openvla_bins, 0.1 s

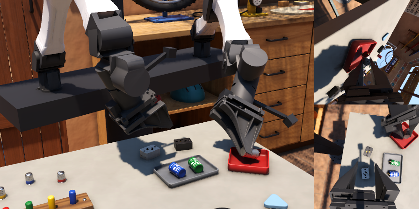R 14 33 891, 40 73 55, 48 34 -81, 48. L 193 100 849, -33 78 -53, 36 -42 -84, 20. Camera 428, -3 -94 -35

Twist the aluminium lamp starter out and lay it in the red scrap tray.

127 125 125 127 128 128 165 128 130 128 128 128 128 33
